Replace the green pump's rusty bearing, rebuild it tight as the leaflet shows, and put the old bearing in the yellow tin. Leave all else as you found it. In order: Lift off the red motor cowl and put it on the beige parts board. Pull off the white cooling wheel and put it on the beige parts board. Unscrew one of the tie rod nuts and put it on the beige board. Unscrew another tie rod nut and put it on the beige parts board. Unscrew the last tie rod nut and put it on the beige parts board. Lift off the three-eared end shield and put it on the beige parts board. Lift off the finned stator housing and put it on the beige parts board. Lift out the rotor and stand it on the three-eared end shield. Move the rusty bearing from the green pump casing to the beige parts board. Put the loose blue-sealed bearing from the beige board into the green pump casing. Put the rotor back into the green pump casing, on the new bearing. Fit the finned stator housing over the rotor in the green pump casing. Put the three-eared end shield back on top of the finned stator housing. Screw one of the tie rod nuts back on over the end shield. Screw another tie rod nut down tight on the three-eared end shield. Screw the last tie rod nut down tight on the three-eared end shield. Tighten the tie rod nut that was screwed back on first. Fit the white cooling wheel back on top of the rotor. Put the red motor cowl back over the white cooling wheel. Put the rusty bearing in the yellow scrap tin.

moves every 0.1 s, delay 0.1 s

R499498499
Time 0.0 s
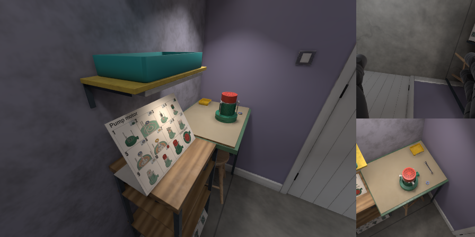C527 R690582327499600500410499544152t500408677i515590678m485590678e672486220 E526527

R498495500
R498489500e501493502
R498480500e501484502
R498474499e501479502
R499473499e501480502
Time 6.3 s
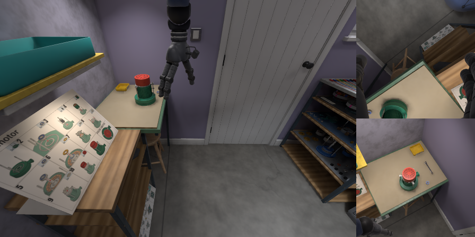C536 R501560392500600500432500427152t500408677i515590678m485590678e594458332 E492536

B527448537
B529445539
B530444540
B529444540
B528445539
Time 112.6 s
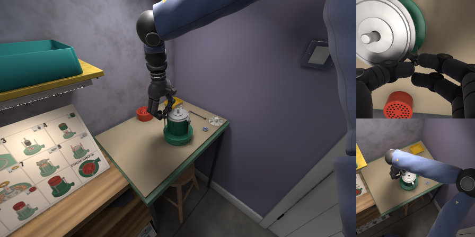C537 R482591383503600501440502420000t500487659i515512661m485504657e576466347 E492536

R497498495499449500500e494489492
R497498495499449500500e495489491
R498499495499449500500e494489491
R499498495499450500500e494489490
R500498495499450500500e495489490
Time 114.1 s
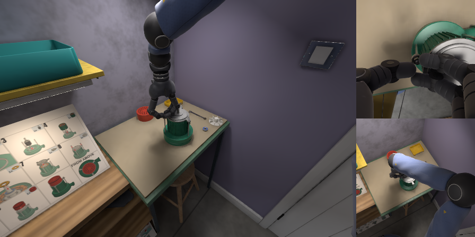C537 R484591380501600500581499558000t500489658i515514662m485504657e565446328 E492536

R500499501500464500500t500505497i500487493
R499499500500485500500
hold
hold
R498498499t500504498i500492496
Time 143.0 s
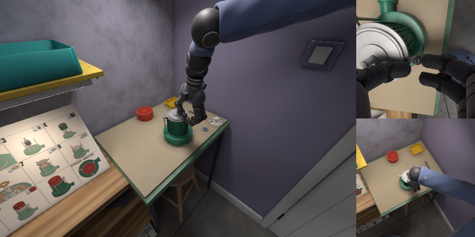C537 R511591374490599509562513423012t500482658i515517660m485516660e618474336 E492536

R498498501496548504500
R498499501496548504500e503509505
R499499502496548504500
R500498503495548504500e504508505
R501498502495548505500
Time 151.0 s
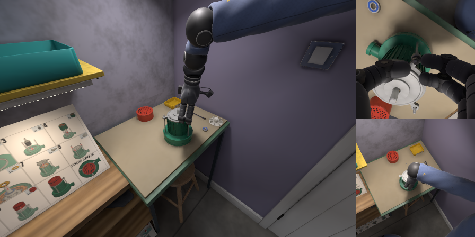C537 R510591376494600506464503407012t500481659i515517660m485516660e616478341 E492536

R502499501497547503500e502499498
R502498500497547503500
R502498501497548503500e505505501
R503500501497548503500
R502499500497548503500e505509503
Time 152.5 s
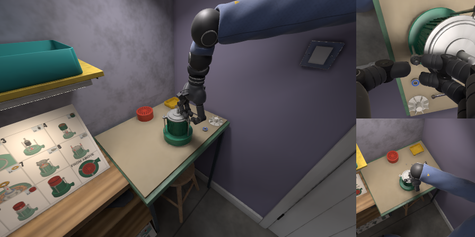C537 R514592376493600507445491583012t500481659i515517660m485516660e622486343 E492536

R500499499500499500500t500506499i500495500m500496500
R500499499500497500500t500505500m500495500
R499498499500499500500t500504500i500495500m500495500
R499498499500501500500t500503500i500499500m500495500e499498499
R499499498t500503500i500500499m500495500e499499499
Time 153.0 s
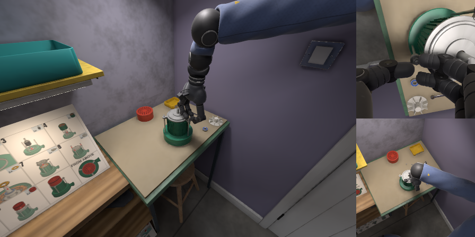C537 R514592376493600506444491582002t500487659i515513661m485511660e622486343 E492536

R499499498500497499500t500500499i500498499m500500499
R498499500501482498500t500502498i500495498m500500499
R497499501502464498500t500504497i500493497m500498498e498497499
R497499501503454497500t500506496i500493496m500497498
R497498500503452497500i500492496m500496498
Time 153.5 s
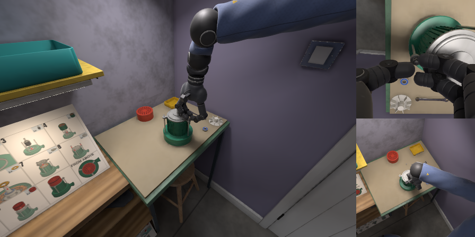C537 R514592377494600506418491557000t500488658i515513661m485508658e621484342 E492536

R496498500503452497500t500506496e496495499
R496498499503452497500e495492497
R495498498503452497500m500499500e494493498
R495498498502452497500i500491496e495495499
R496498497503452497500e496495499
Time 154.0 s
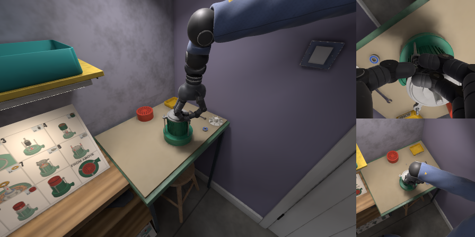C537 R512592377494600505404496471000t500488658i515513661m485505657e618480341 E492536

R496498496503452497500e496494498
R497499496503452497500e496495498
R497499496502452497500e497495497
R497499495502452497500e497495498
R498499495502452497500e497494497
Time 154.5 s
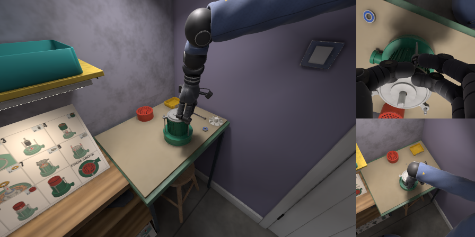C537 R510591376495600505464503407000t500487659i515512661m485504657e615475340 E492536

R498499495502452497500e498494497
R499499495502452498500e499495496
R500499495502451498500t500508495e500495496
R500499496503451498500e499495496
R500499496503452498500e500495496
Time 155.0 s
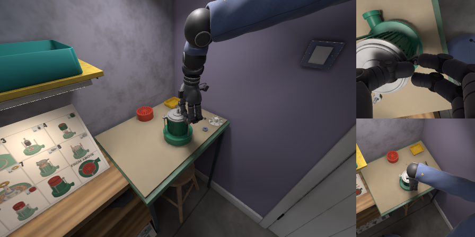C537 R510592374495600504551506414000t500487659i515512660m485504657e613471338 E492536

R501499496502452498500e500495496
R502499496502452497500e499495496
R502499497502452497500e500496496
R502499497502452498500
R502499498502452498500e500495495
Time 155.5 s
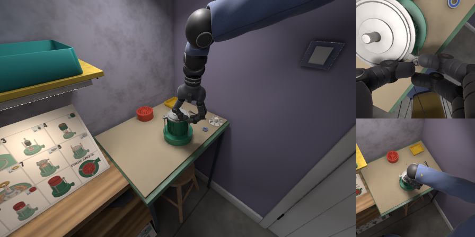C537 R512592373496600504599504487000t500488659i515513661m485504657e612468335 E492536

R502499499501452498500
R502499499501452498500e498494495
R502499500502452498500
R502499501502452498500
R502499501501455498500e498495496
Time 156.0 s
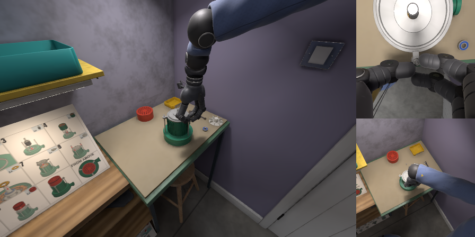C537 R513592374496600504572500570000t500488658i515513661m485504657e610464332 E492536

R501499500501472499500
R500499499501490499500
hold
R499499499500500500500
hold
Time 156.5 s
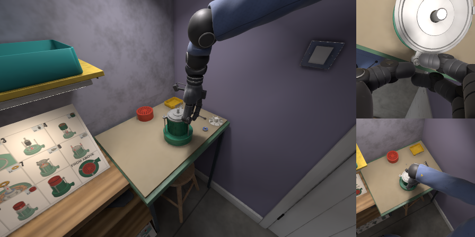C537 R514591374497600504544498590000t500488658i515513661m485504657e609462331 E492536

Rt500505497i500492496
R499498499t500502499i500497499e504506504
R499497499500503500500t500499500i500501500m500501500e508513509
R498498498499519501500t500497500i500502500m500502500e511518512
R497499497499536501500t500496500i500504500m500504500
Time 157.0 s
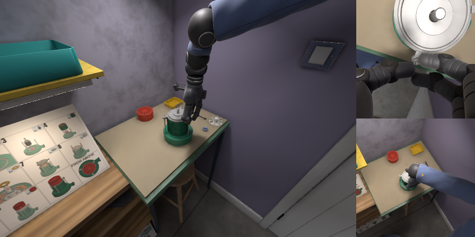C537 R514591374496600503548499587000t500488658i515513661m485505657e611464332 E492536

R497499497499543501500t500495500i500505500m500509501
R496498496499545501500t500496500i500503499m500509502e503509506
R496499497498546502500i500501499m500508502e502508505
R496499498498548502500e502508506
R496499499499548501500m500503501e502509507
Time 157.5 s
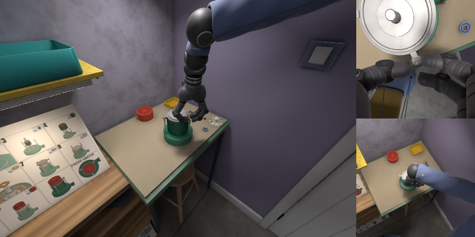C537 R512591373496600503597503524011t500482658i515518661m485515659e613469336 E492536

R496499499499548501500e501509507
R496499500498549502500i500499500m500501501e502508506
R496498500498549502500e502508506
R497499501498548501500e501508506
R497499501499548501500
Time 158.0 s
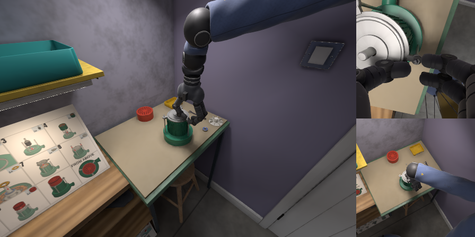C537 R511591373496600503578505438013t500482658i515517660m485517660e613473339 E492536

R497498502499549501500
R498498502499549502500e503509506
R498499502499548502500
R499499502498547501500e500501501
R500499502498546501500e499499499
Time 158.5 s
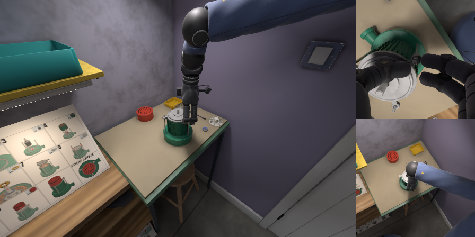C537 R510591375496600504499504400012t500482658i515517660m485517660e614477342 E492536

R500498502499547501500
R501499502499548502500e506509504
R502500502499548502500
R502499501498548502500e506509503
R502499500498549501500
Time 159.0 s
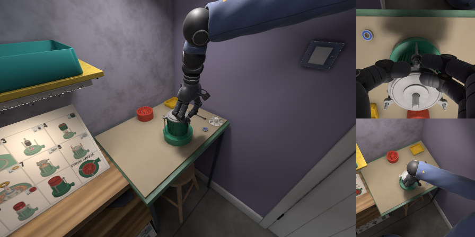C537 R511591377496600504422499437012t500482658i515517660m485517660e614478343 E492536

R502498500498549501500e505509503
R502499499499548502500
R503499499499548502500e507509502
R503500498498548501500
R502500497498548501500e505508503
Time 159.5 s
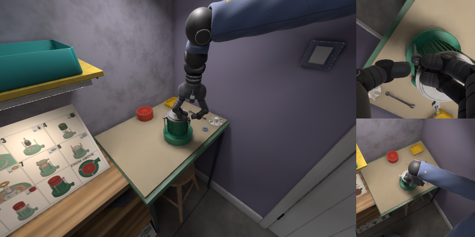C537 R513591377496600504403496523012t500482658i515517660m485517660e617482344 E492536

R501500497499548501500
R501499497499547501500e506508502
R501499497499532501500
R500499498499513501500
hold
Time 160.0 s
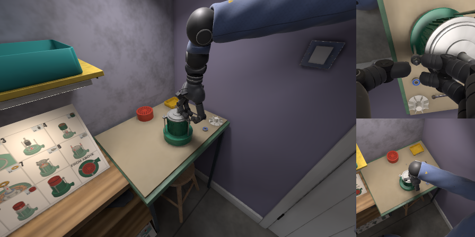C537 R514591376497600503444495583012t500482658i515516660m485517660e619485345 E492536

R499499499500500500500
hold
Rt500502500i500497500m500498500
R499499499500499500500t500505500i500495500m500495500e500496498
R499499499501497500500i500495500e498491495
R499498498501499500500t500504500i500495500m500495500e498491495
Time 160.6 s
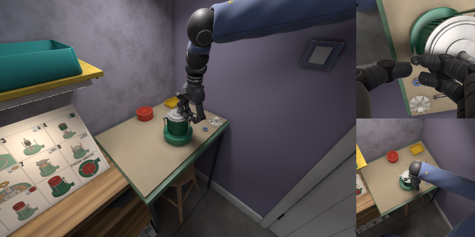C537 R514592376496600503444495582006t500485658i515513660m485514660e619485344 E492536

R500498498500501500500t500504500i500499500m500495500e499493495
Rm500495500e499495497
R500499499500497500500t500499500i500498499m500499500
R498499500501482499500t500501498i500495497m500499499
R497499501501464498500t500504497i500492496m500498498e496495499
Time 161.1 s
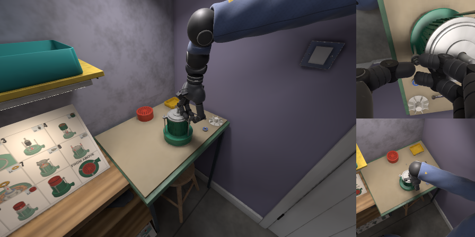C537 R514592376496600503440495580001t500488659i515513661m485509660e618481342 E492536

R496498501501454498500t500506496i500492496m500496497
R496498500501452498500e495494498
R496498500501452498500t500507496i500491496m500497499e495493498
R496498499502453498500e495493498
R496498498502455499500e498499501
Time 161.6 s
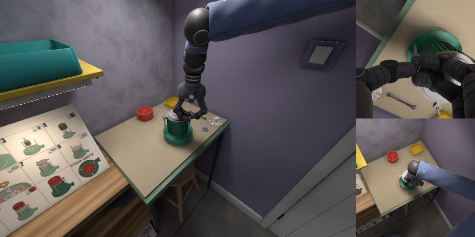C537 R513591377497600503400497507000t500488658i515513661m485505657e614477341 E492536

R496498498501455499500t500507496e499503503
R496498497501453498500e497501502
R496498497501452498500e495497499
R496499496501452498500e496494498
R497499496501452499500e496494497
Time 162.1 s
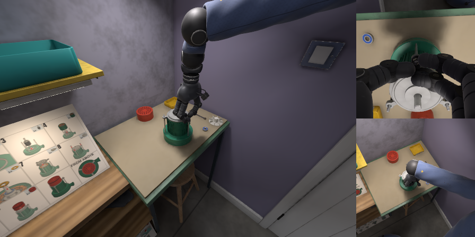C537 R511591377498600502430500428000t500488659i515512662m485504657e612475341 E492536

R497499495501452499500e497494497
R498498495501452499500e497494496
R498499495501452498500e497494497
R499499495501452498500e497494497
R499499495500451499500e498494496
